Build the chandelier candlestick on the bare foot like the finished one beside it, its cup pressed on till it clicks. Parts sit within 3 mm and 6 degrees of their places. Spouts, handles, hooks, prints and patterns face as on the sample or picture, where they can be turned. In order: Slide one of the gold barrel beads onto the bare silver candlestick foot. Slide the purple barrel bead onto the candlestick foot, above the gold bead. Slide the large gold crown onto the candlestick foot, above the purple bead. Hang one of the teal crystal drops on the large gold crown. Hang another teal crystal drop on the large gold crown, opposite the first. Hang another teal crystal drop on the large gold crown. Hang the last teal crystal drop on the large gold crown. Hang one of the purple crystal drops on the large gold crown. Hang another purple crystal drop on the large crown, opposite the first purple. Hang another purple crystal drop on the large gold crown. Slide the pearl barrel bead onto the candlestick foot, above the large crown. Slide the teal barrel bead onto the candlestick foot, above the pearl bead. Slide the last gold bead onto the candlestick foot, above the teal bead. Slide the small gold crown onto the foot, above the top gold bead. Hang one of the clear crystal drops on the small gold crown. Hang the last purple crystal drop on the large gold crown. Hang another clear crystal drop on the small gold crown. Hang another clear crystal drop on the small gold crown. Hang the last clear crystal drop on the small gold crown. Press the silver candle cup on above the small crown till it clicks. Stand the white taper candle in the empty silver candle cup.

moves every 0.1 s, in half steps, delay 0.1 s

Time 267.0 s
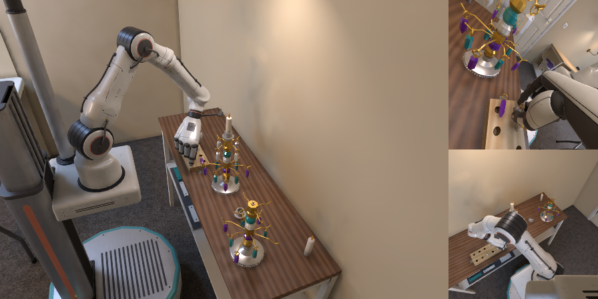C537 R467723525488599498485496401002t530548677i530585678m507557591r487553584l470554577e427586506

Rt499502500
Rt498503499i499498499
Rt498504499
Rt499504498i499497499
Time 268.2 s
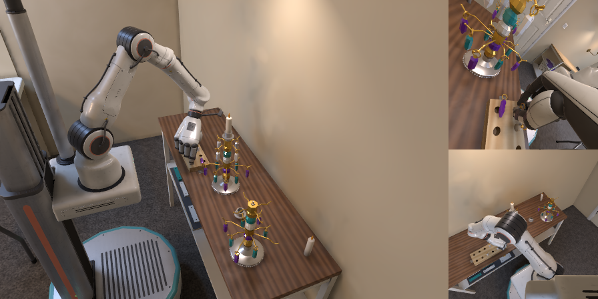C537 R467722525488599498485496401000t529551676i529583678m507557591r487553584l470554577e427586506

R498472498
R499466496
R501458487
R505454476
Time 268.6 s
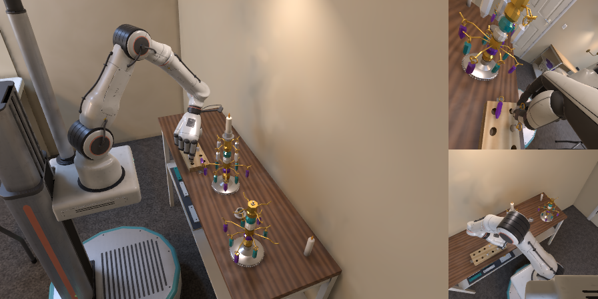C537 R467716525488599498485496401000t529551676i529583678m507557591r487553584l470554577e424583503

R509448463500500502500
R514444450502500502500
R518440437
R520440428500500502500
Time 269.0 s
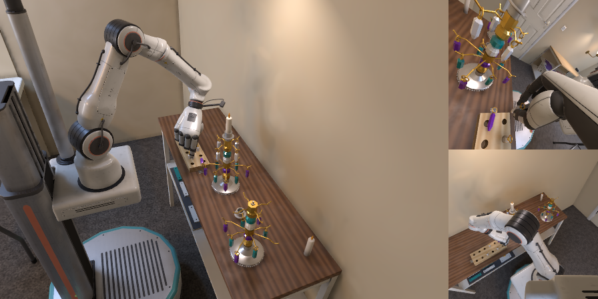C537 R470705517487599500485498401000t529551676i529583678m507557590r487553584l470554577e420577495

R524440419500498502500
R527442411500498502500
R529444404500500502500
R534448399500500500500
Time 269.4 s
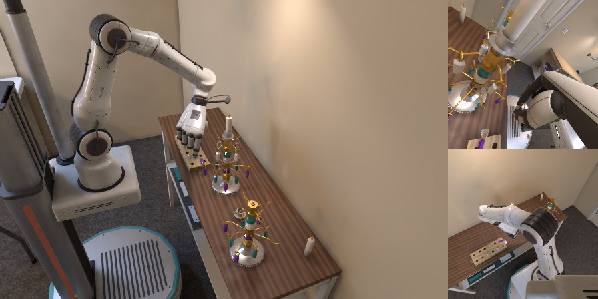C537 R474692501486599502486500401000t529551676i529583678m507557590r487553584l470554577e414571482

R535454395500500500500
R535462393500500502500
R536468388500500502500
R537474384500500500500
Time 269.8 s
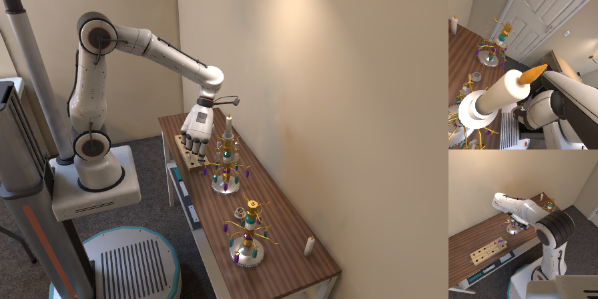C537 R482682479485599504485502401000t529551676i529583678m507557590r487553584l470554577e409568473

R537482384500500500500
R538486386
R535490383500500500500
R534494387
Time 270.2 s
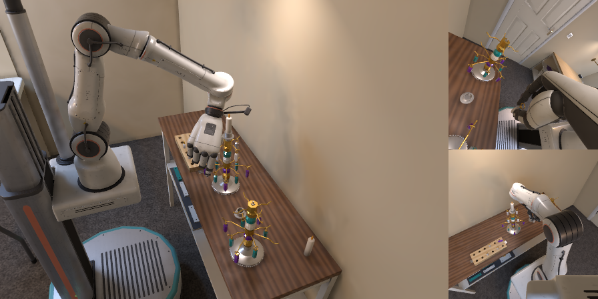C537 R490678454484598506485504401000t529551676i529583678m507557590r487553584l470554577e409567467

R534496387500500498500
R534498389500500498500
R532500397500498500500
R532502406
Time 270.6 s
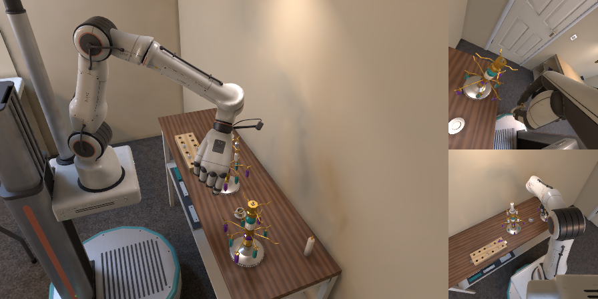C537 R497677430483598509485507401000t529551676i529583678m507557590r487553584l470554577e414569462

R531502414500500498500
R527502423500500498500
R524502438
R519502453
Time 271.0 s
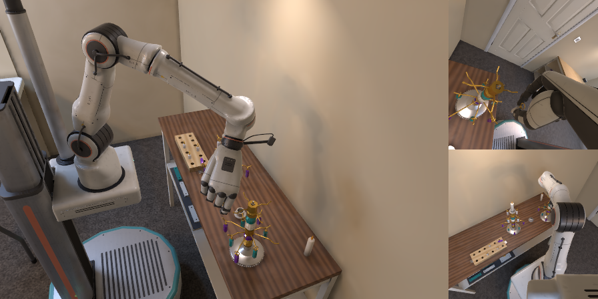C537 R504677411483598511486508401000t529551676i529583678m507557590r487553584l470554577e421571457

R512500471
R507500486
R503500495
hold
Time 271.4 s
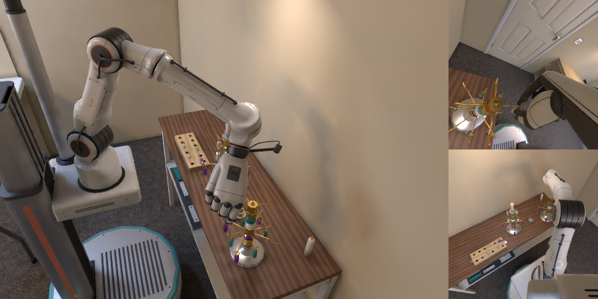C537 R507677404483598510486508401000t529551676i529583678m507557590r487553584l470554577e424573454

hold
hold
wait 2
R496498503
hold
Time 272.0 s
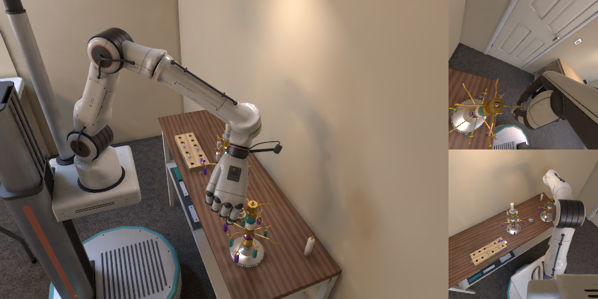C537 R507678403483598509486507401000t529551676i529583678m507557590r487553584l470554577e425573454

hold
R498498502
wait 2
R500498500
R502500502500500502500
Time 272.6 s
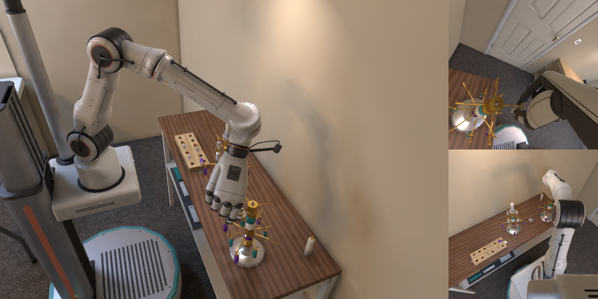C537 R507677404483598509486507401000t529551676i529583678m507557590r487553584l470554577e424573455

R507500505
R512502508
R516504509498500500500
R516506509
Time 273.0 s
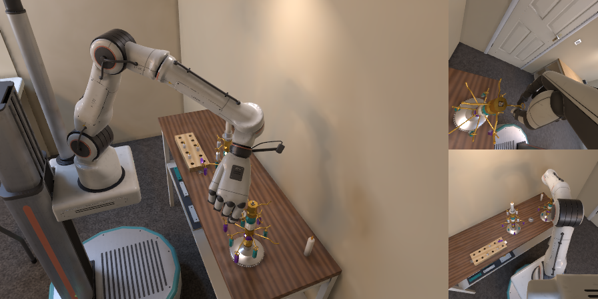C537 R509678405482598509486507401000t529551676i529583678m507557590r487553584l470554577e426574454

R516508507498500500500
R513510505
R509510504
R505506503
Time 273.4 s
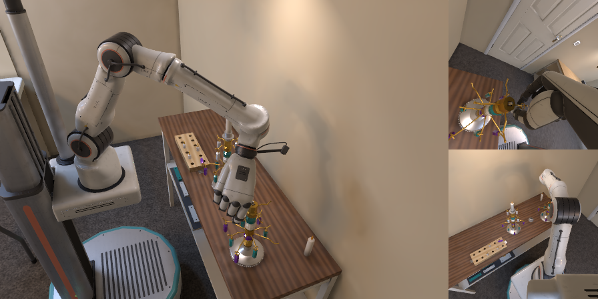C537 R513680406481598508486506401000t529551676i529583678m507557590r487553584l470554577e430576455

R500502502
R498500502
hold
hold
hold
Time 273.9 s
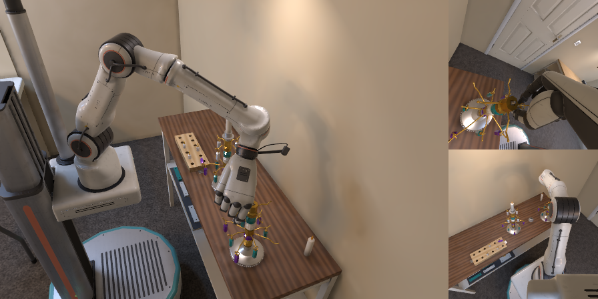C537 R513681407482598508486506401000t529551676i529583678m507557590r487553584l470554577e431576455

Rt506487500i499509500
Rt510480499
Rt510480498
Rt499496500i500508500
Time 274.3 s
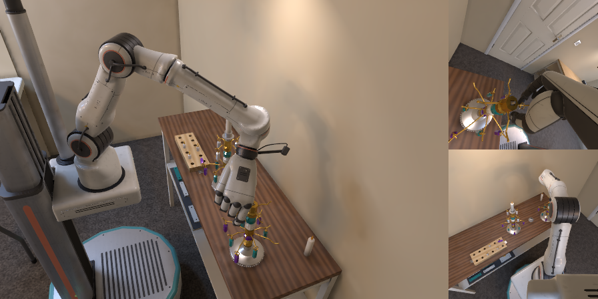C537 R513681407482598508486506401015t536537676i529591678m507557590r487553584l470554577e431576455

Rt493506502i501504500
Rt492509502
Rt496506501
Rt498503500
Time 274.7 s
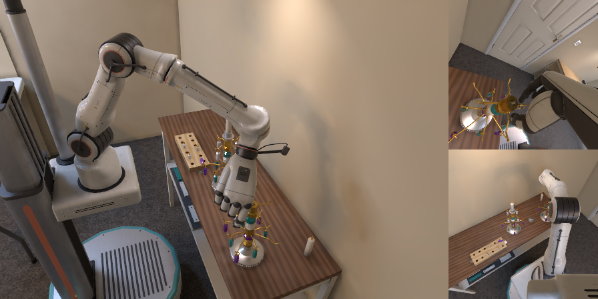C537 R513681407482598508486506401015t531540677i529595678m507557590r487553584l470554577e431576455

hold
hold
hold
hold
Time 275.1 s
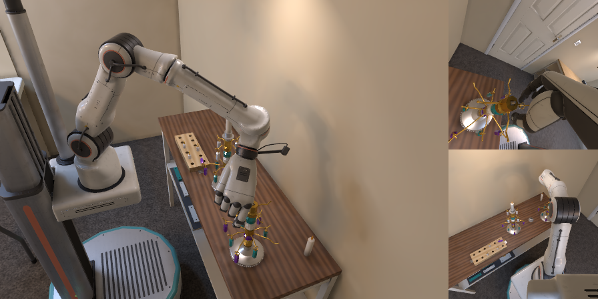C537 R513681407482598508486506401013t530542677i529595678m507557590r487553584l470554577e431576455

hold
hold
hold
hold
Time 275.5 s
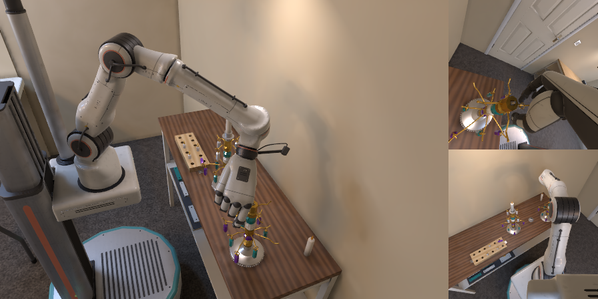C537 R513681407482598508486506401013t530542677i530595678m507557590r487553584l470554577e431576455

hold
R489498504500498500500
R477498509500496500500
R462498516500494498500
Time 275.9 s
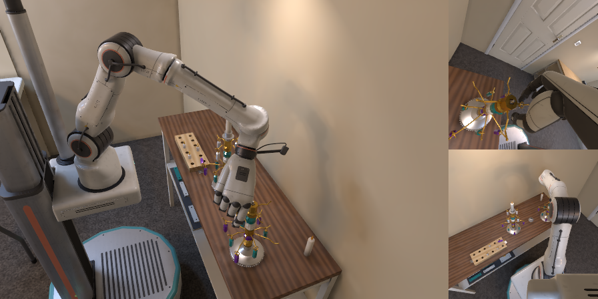C537 R512681407481598508487506401013t530542677i530595678m507557590r487553584l470554577e430576455

R456496523502492498500
R450496533502490498500
R448496537500488498500
R452498543500484498500
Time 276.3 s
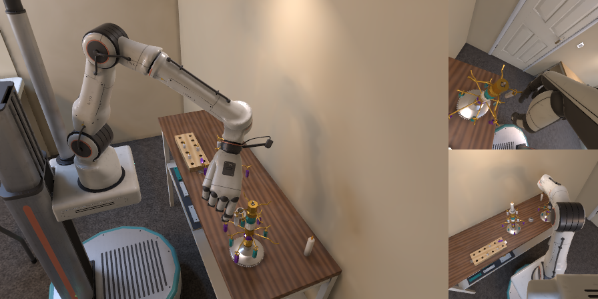C537 R502681413483598507494506400013t530542677i530595678m507557590r487553584l470554577e420571457

R459498547502484498500
R463500548502484500500
R469500545502484500500
R477500537502486500500
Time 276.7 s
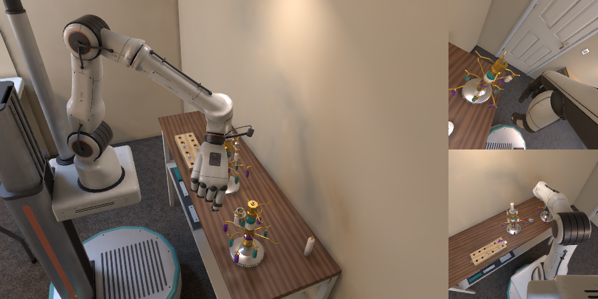C537 R494681423484599505506506400013t530542677i530595678m507557590r487553584l470554577e408567461

R484498530500490500500
R490498520500494502500
R494500509
R498500502502498500500
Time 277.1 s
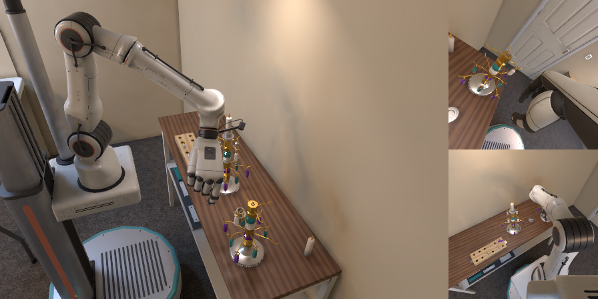C537 R491681429483599504513506401013t530542677i530595678m507557590r487553584l470554577e402566463

hold
hold
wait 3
Rt500499501i500503501
Rt498487503i499515503m501501503
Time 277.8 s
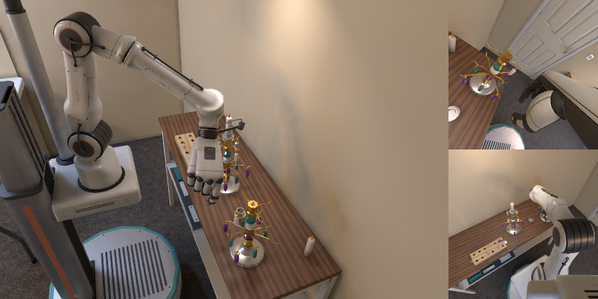C537 R491681429483599504514507401013t530542677i530595678m507557590r487553584l470554577e401566463

Rt495467503i496533503m501502507r499501502l500500501
Rt493454499i493540499m501504512r499502506l500500504
Rt494456495i493536495m501502510r500502506
Ri496521495m500502507l501500503
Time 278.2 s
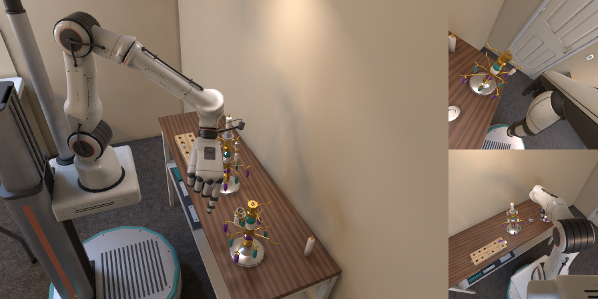C537 R491681429483599504514507401072t524504679i524633680m509560600r486554588l470554580e401566463

Rm500502504r500501502l501500502
Rr500501502l501501502
hold
Rr500501502l500501502
Rr500501502
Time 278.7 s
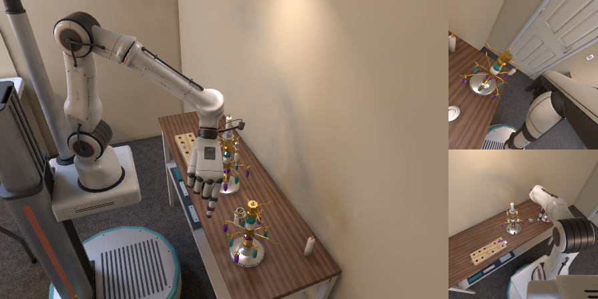C537 R491681429483599504514507401099t522484675i522647677m509562606r486556592l470555583e401566463

hold
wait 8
R497500507500498500500t500508502i500498501
R493500514500496500500t500513502i500492502
R490500520500494500500t500516501i500489501
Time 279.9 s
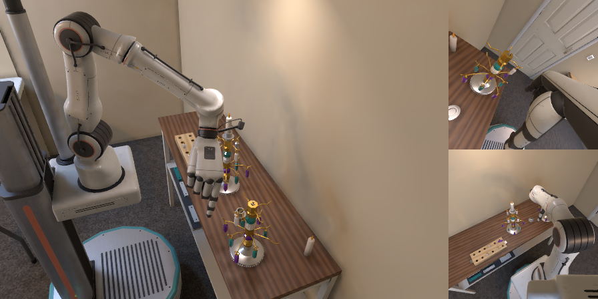C537 R490681430483599504515507401095t522488676i522646677m509562606r486557593l470555584e401566463

R488500523500492500500t500512500i500488500
R486500530500490500500t500510500i500489500
R483502534500488500500t499511500i499488500
R482502541500488498500t499513500i499487500
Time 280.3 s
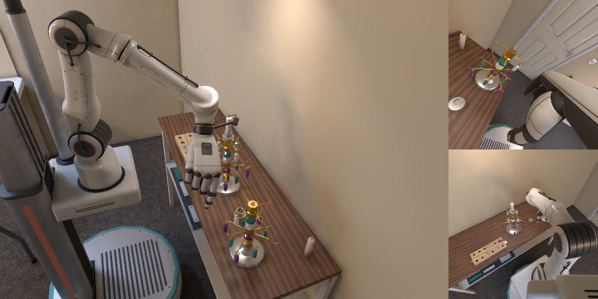C537 R488681435483599503521506402070t522505677i522630678m509562606r486557593l470555584e397565463

R482504542500486500500t500511500i500489500
R481504547500484500500t500509499i500489498
R480504551502484500500t500508495i500488491
R478504553502484500500t500509488i500488485
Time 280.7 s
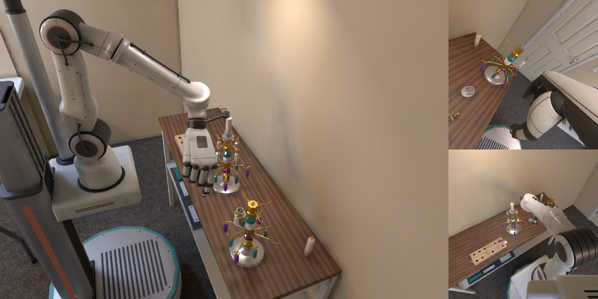C537 R484682445484599499532505405049t521519676i521615677m509562606r486557593l470555584e391565464

R479506557500482502500t501509483i502488481
R480510559500480502500t501504490i503490487
R480510561500482502500t501504490i502490494
R482510561500482502500t502509494i501491499
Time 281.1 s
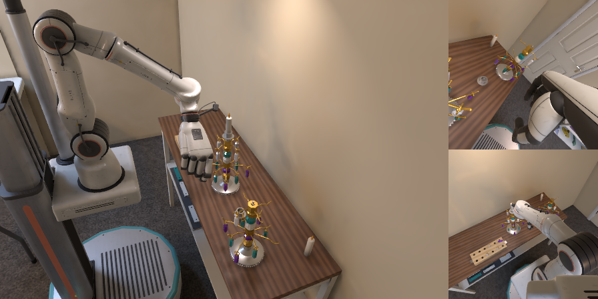C537 R479684458484599496545504411031t522528661i524598657m509562606r486557593l470555584e386565463

R482512563500480502500t502513494i501495500
R483514565500480502500i500497500
R483514565500480502500t499497501i500497499
R485516564500480502500t500505497i502488495m500500497r499501497l500501498
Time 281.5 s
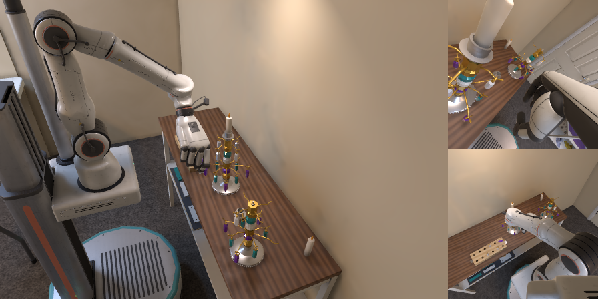C537 R475687472484598492558503418015t524541655i524592657m509562605r486557593l470555584e386565462

R489516564500478502500t500502500i500499500m500500501r499500500l501500500
R489518566500478502500t501505498i500498499m500501500
R491520563502478502500t501501501i499506502m500500502l500500501
R492522561502478502500r500500501
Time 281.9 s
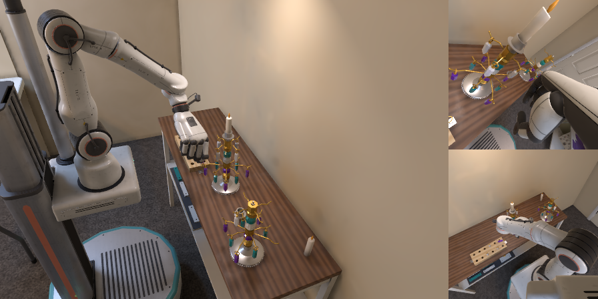C537 R473691486485598487570502429011t524542654i525588655m509562605r486557593l470555584e389565464

R494522558502476502500
R496522560502476500500
R498524558502476500500l501500500
R501526555502474500500
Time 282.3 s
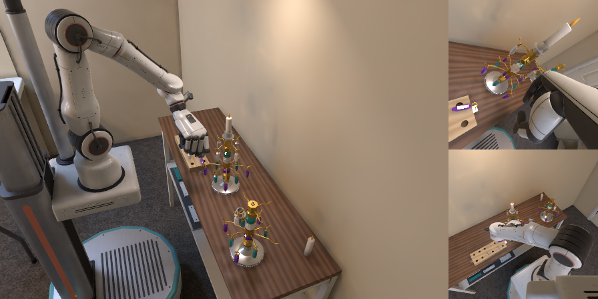C537 R472696499488598484582501442012t525543654i525591656m509562606r486557594l469556584e393565468

R502526551502474500500
R504528548504474499500
R507528545504474499500
R510528539504474499500
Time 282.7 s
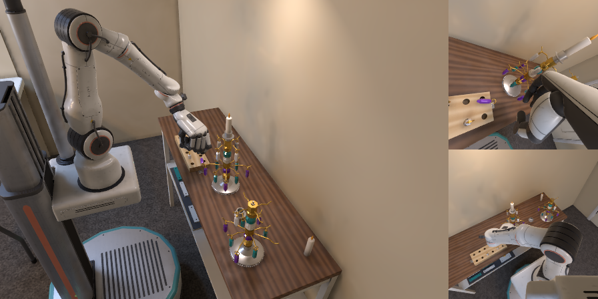C537 R472702510491598482591501460013t525543655i525591656m509562606r486557594l470556584e397566473

R512530536505474497500
R511530532507474496500
R512532528506474499500
R513530524506476499500
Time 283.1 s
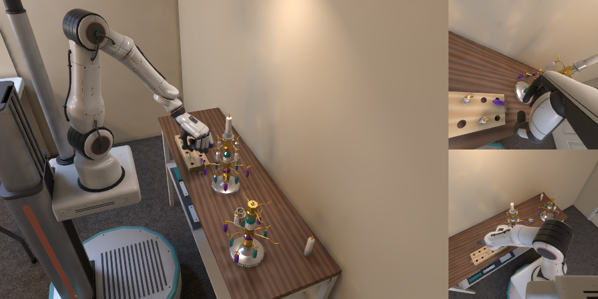C537 R475709518496599483598501479013t525543655i525591656m509562606r486557594l470556584e400567478

R514530520508478498500
R513528516508478498500
R513526512508478498500
R512522508507482496500
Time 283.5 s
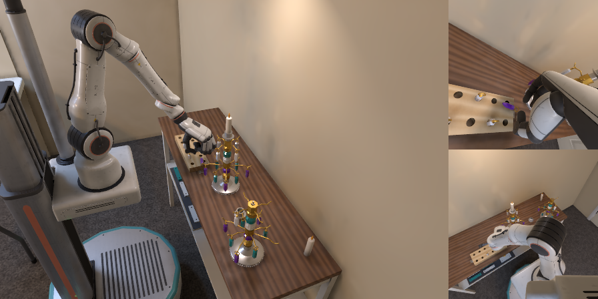C537 R478715523499599486600501496013t525543655i525591656m509562606r486557594l470556584e404568481

R511520506507484496500
R509518504506486499500
R506516501506488499500
R504510499
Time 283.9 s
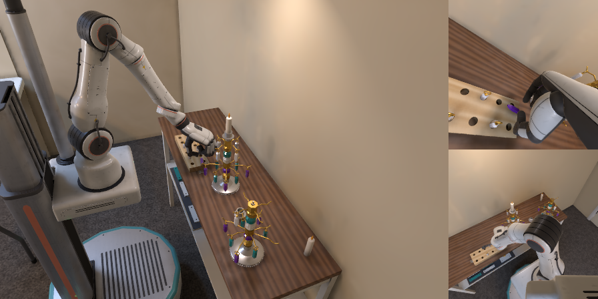C537 R480720525501600490600500508013t525543655i525591656m509562606r486557594l470556584e407569483

R502504500502496500500
hold
hold
hold
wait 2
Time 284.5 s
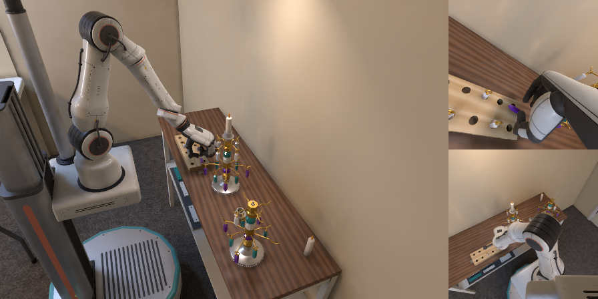C537 R481721525501600492599499511013t525543655i525591656m509562606r486557594l470556584e409569483

R501498496
hold
hold
hold
R500502498
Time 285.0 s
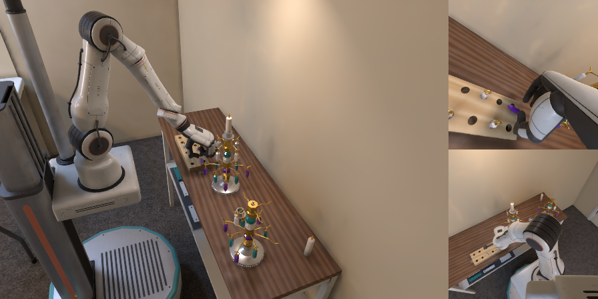C537 R481721525501600492599499511013t525543655i525591656m509562606r486557594l470556584e409569483

R500506498
R502516498
R501522496
R501528496
